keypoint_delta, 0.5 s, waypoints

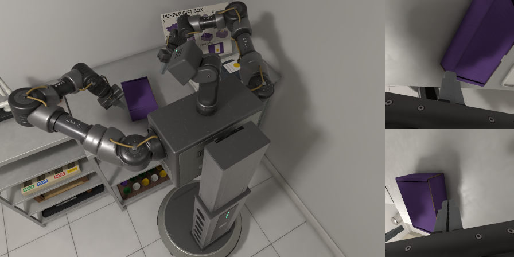R -138 965 1049, -41 89 -19, 78 45 43, 2. L -316 973 810, 32 92 22, 74 -39 55, 0. Base. Camera 1091, 2 82 57, 100 -3 0

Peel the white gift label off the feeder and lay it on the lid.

R671514505445462515453479512 L564473533432518512453515446 B500500500
